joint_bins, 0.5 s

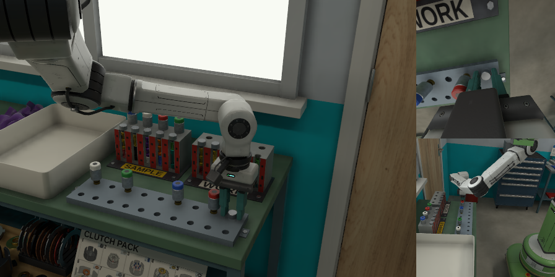R joints -36 55 103 94 -54 -81 -65, 699 -162 832, 0 0 -100, 0 -100 0, 27. Torso joints 547. Base. Camera -131 -412 1434, 84 32 -44, 36 -93 2

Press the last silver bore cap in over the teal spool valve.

128 128 128 128 128 128 128 28 128 128 128 128
